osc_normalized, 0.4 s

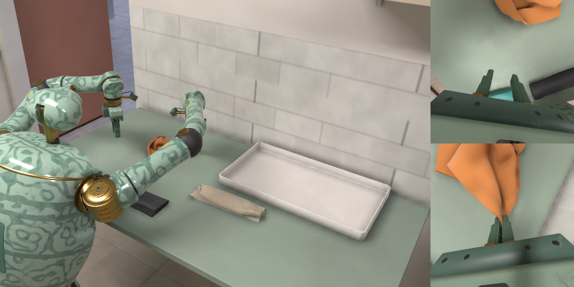R 740 -135 81, 26 16 -95, 83 47 31, 3. L 545 113 123, 0 0 -100, -57 -82 0, 38. Base. Camera -521 -1063 972, 72 48 -50, 56 -83 2

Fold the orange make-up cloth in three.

[0.017, -0.216, 0.101, 0.018, -0.055, -0.211, 0.93, 0.000, 0.000, 0.000, 0.000, 0.000, 0.000, 0.30, 0.000, 0.000, 0.000]
